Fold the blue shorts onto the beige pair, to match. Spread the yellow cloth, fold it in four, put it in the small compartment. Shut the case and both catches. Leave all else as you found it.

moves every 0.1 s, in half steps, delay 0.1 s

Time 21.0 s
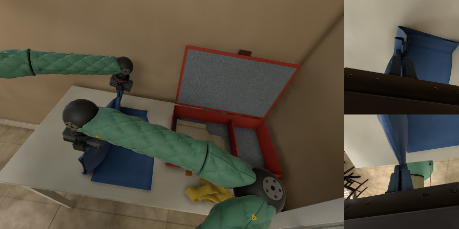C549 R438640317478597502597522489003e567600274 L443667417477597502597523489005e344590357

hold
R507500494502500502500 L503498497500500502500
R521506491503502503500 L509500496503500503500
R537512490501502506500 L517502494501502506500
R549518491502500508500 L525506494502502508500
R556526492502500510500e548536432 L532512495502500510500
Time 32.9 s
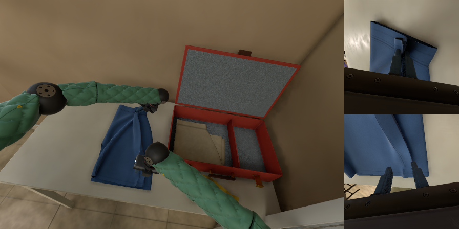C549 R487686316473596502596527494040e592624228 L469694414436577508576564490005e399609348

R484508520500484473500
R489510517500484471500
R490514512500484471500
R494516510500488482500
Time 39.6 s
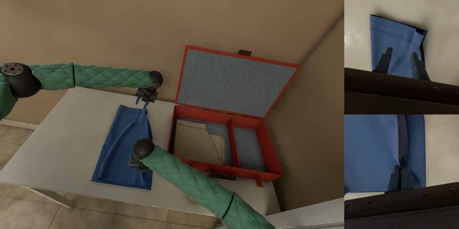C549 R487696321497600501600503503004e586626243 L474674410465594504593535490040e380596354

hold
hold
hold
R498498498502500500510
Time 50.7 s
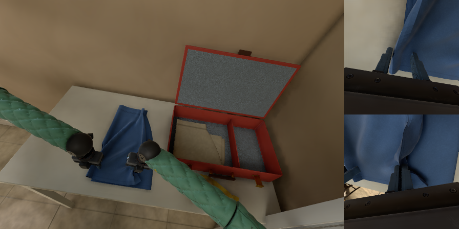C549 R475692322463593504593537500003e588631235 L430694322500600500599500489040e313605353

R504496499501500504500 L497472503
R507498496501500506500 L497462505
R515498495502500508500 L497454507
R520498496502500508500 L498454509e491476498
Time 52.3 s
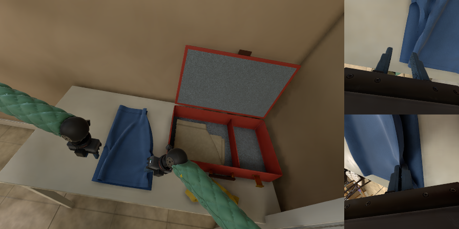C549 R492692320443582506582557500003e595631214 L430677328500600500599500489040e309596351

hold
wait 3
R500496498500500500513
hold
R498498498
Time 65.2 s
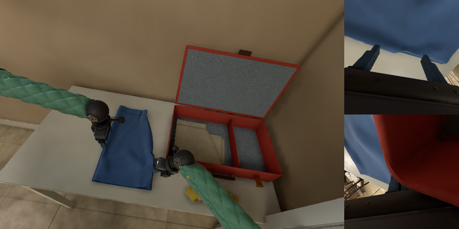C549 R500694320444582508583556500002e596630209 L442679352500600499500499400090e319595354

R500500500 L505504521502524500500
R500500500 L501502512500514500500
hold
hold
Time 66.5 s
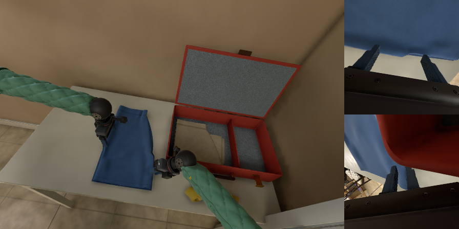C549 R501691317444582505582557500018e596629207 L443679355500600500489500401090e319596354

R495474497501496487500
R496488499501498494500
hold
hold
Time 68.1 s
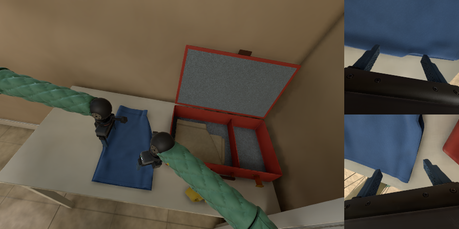C549 R494679321480598501589518541090e592621230 L443680355500600500489500401090e320596354

R487494513505470485500
R487496513504468491500
R488498513503474495500
R492498510502482498500
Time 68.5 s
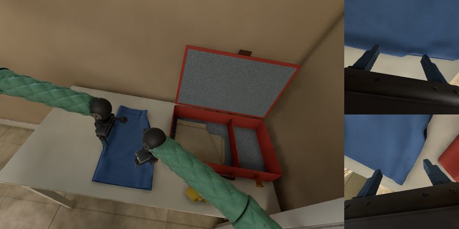C549 R492678324488599501581510558090e590621236 L443680355500600500489500401090e320596354

R492498508500486498500e493482524
R489496506502486498500e494444528
R492494508502486498500e491410533 Le509508502
R497496505502490498500e493418526
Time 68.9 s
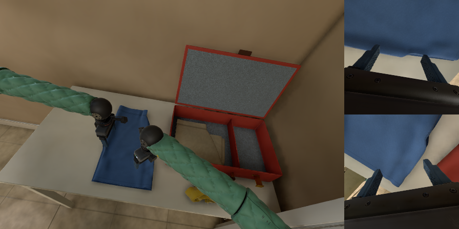C549 R490678326489599500573508568090e588610241 L443679355500600500489500401090e320596354

R500496502
L500498498
hold
hold
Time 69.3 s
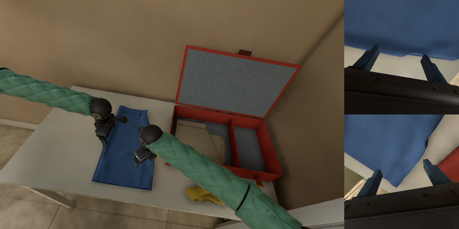C549 R491678327490599500572507569090e588604242 L443680355500600500489500401090e320595354

hold
hold
R497496503500514498500
R497496507498528498500
R498496511498534498500 L498498498
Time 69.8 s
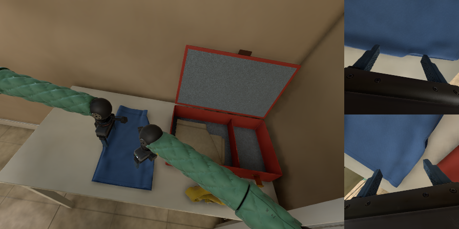C549 R491678327490600500576507564090e588605243 L443679355500600500489500401090e320595354

R498496511497536497500e492496518
R496496511499536496500
R496496509499536496500 L498498498
R498498509499536496500
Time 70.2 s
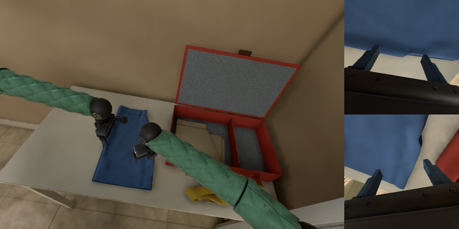C549 R491678329492600501589507545090e587603245 L443680355500600500489500401090e320596354

R498498511497536497500 L498500498
R496496511498536498500
R496496511500538498500
R498496511499538496500e487498523 L498498498502502498500
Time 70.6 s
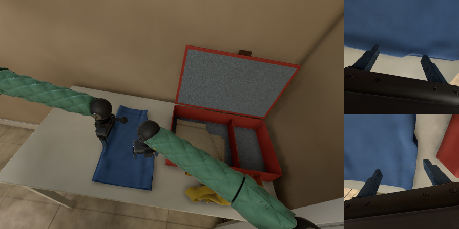C549 R490678332494600501598505520090e586604247 L443680355500600500489500401090e320596354

R498498511497538497500e490496521
R496496511497538497500 L498498498500500500500
R498496511499538496500 L498498498
R498496511499540496500
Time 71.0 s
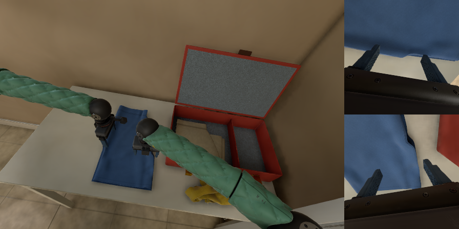C549 R490678335497600501599503489090e584603250 L443680355500600500488500401090e319596354

R498498511497540497500 L498500498
R496496511497538497500
R496496511500538498500
R496498511500540498500 L498498498
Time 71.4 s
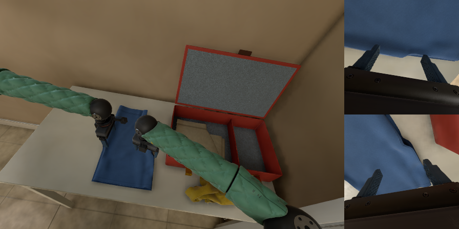C549 R490678337500600500594500465090e582603253 L443680355500600500488500401090e319597354

R496498511500540498500e488502521
R496498511500538500500e491500516
R496498511502538500500 L498500498
R498500511500538500500
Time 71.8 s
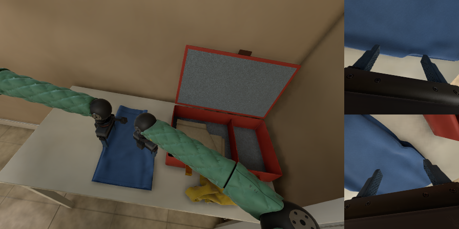C549 R490678340500600499580500440090e581602255 L443680355500600500488500401090e320596354

R497500513500538500500
R497500513500538500500
R496500511502538500500 L500498498
R498500511502538500500
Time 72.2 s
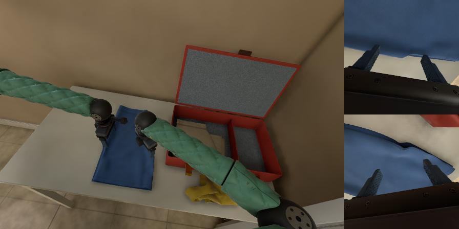C549 R490679342500600499560499420090e580603257 L443681355500600500488500401090e320596354

R498502511500538500500
R496502511500536500500e488506519 L498500498
R496502511500536500500e488504519
R496502511500536500500e491506514
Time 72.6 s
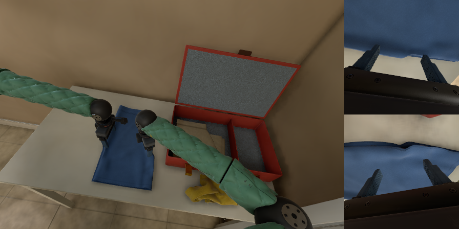C549 R490680345500600500536500407090e579604258 L443681355500600500488500401090e320597354

R498504511500536500500
R498502511500536498500 L500498498
R498500511500536498500
R496502511502534500500
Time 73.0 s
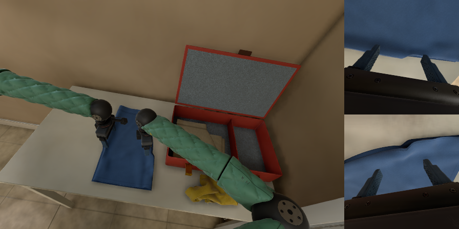C549 R490681348500600499507499400090e578605261 L443681355500600500488500401090e320597354

R496502509502532500500 L498500498
R497500505500520500500
hold
hold
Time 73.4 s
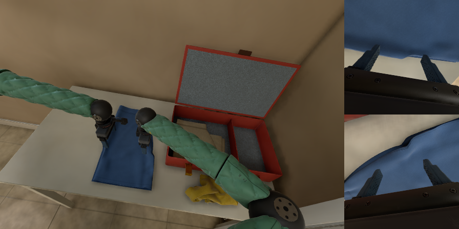C549 R489682350500600500489500401090e577606261 L443682355500600500488500401090e320597354

hold
R498508498 L498508498
R498520498 L498520498
R500532498 L498532498e511520504
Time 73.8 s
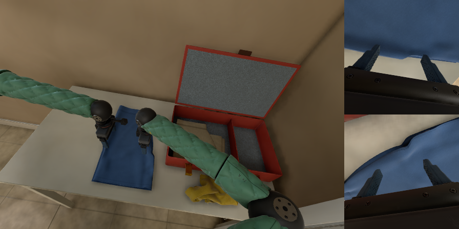C549 R489683350500600500489500401090e577606261 L443683355500600500488500401090e320598354

R500536498502500500500 L498534498
R500538498 L498538498
R498538498 L498540498
R498532498 L498532498
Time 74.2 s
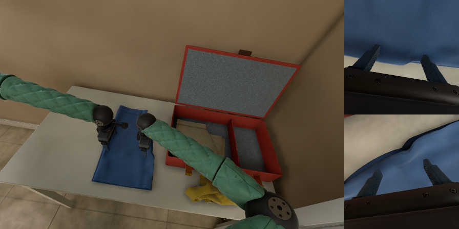C549 R489692350500600500489500401090e577611262 L443693355500600500488500401090e321602355

R500526498 L498524498
R500512498 L498514498
hold
hold
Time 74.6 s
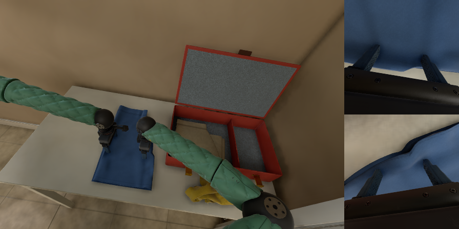C549 R489696350500600500489500401090e577613262 L442696355500600500488500401090e321605355

hold
R500500498 L500498498
R500502498 L500502498
R498504498 L500504498
R498506500 L498506498
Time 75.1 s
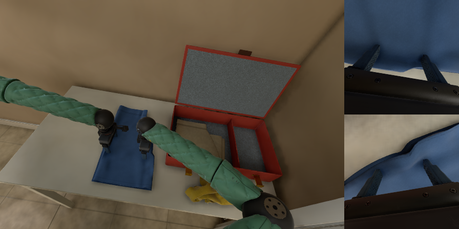C549 R490697349500600500489500401090e577613262 L443697355500600500488500401090e321605355

R498506498 L498504498
R500506498 L498504498
R498504498 L500504498
R498504498 L498506498
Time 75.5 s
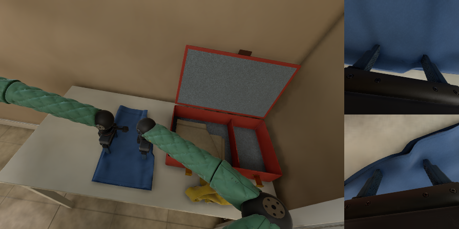C549 R489698350500600500489500401090e576614262 L443698355500600500488500401090e322606355

R500506498 L498506498
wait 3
R498504498
hold
L498506498
hold
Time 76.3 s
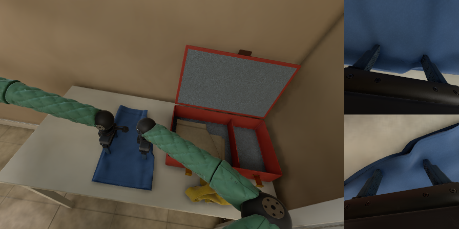C549 R489698350500600500489500401090e576614262 L443698355500600500488500401090e322606355

hold
R500504498500500500497 L498506498500500500497
hold
L498504498
L498504498500500500497
R498504498502500500497
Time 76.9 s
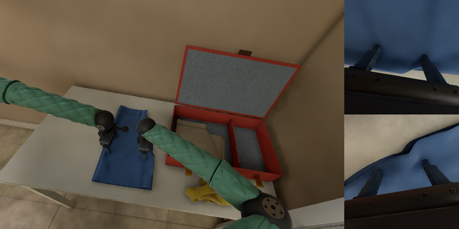C549 R490698350500600500489500401087e576614262 L443698355500600500488500401085e322606355

L498504498502500500497
R500504498500500500497
L498506498500500500497
R500504498500500500497
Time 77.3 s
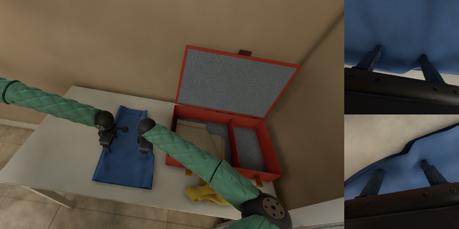C549 R490698350500600500489500401082e576614262 L443698355501600500488500401081e321606355

L498504498500500500497
R498504498502500500497
L498504498500500500497
R499504496500500500497
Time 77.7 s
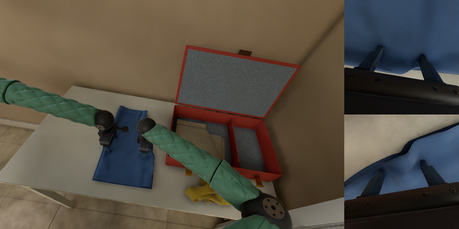C549 R489698350500600501489501401078e576614262 L443698355501600500488500401076e321606355

L498506498500500500497
R500504498500500498497
L497504497500500500497
R498504498500500500497
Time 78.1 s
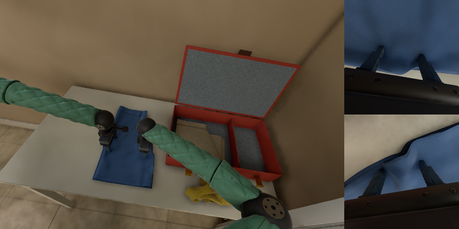C549 R489698350500600500489500401073e576614262 L443698355501600500489500401071e321606355

L498506498500500500497
R500504498502500500497
L498504498500500500497
R500506498500500500497
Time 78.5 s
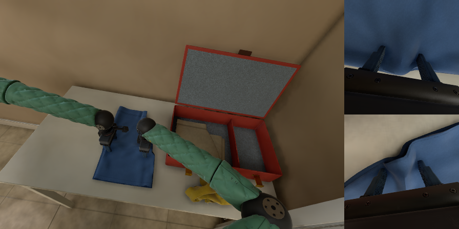C549 R489698350500600501489501401068e576614262 L443698355501600500489500401067e321606355

L498506498500500500497
R500504498500500500497
L497504497500500502497
R497504497500500498497
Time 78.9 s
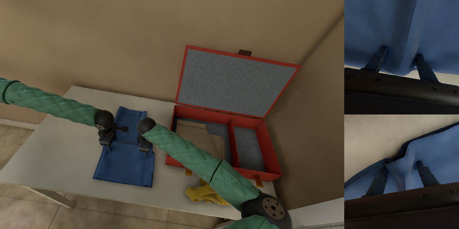C549 R490698350499600500488500401064e576614262 L442698355500600500489500401062e321606355

L500506498500500500497
R498504498502500500497 L498506498
L498504498500500500497
R500504498500500500497
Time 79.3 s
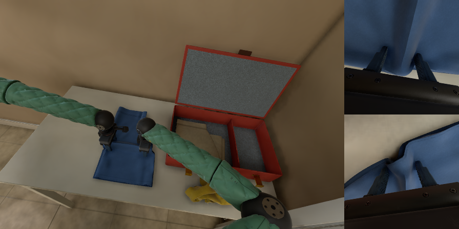C549 R489698350500600501488501401059e576614262 L443698355500600500489500401057e322606355

R500506498 L498506498502500500497
R500506498500500500497
hold
R500504498
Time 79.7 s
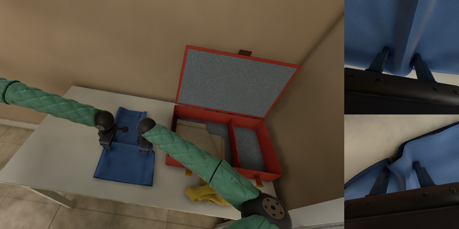C549 R489698350500600500488500401054e576614262 L443698355501600500489500401055e321606355

L498504498
hold
L498506498
hold
hold
L498504498
R499506496
L498506498
R500504498
hold
hold
hold
L498504498
hold
hold
L498506498
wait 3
R500506498500500498497 L498506498500500500497
hold
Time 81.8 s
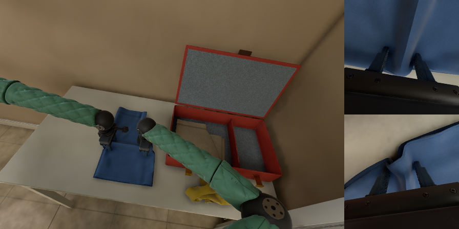C549 R489698350500600500488500401054e576614262 L443698355501600500489500401055e321607355

R500504498500500500497 L498504498500500500497
hold
R499506496502500500497 L498506498500500500497
hold
